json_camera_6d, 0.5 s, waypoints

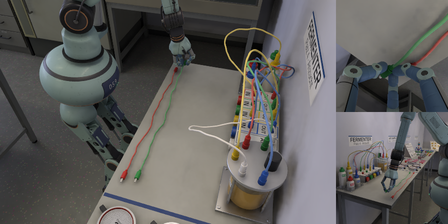R 73 -229 1258, 21 56 80, -97 -1 26, 7, tips 0 -17 145, 6 6 142, -6 6 143. Base. Camera 756, -1 -72 -69
{"arm": {"position": [0.073, -0.229, 1.258], "rotation": [-0.155, 0.830, -0.536, -0.966, -0.014, 0.258], "gripper": 0.007, "thumb": [0.000, -0.017, 0.145], "index": [0.006, 0.006, 0.142], "middle": [-0.006, 0.006, 0.143]}, "base": [0.000, 0.000, 0.000]}

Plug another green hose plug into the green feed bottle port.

{"arm": {"position": [0.107, -0.269, 1.212], "rotation": [0.075, 0.721, -0.689, -0.927, 0.305, 0.218], "gripper": 0.000, "thumb": [0.000, 0.003, 0.134], "index": [-0.010, -0.005, 0.130], "middle": [0.012, -0.007, 0.129]}, "base": [0.000, 0.000, 0.000]}
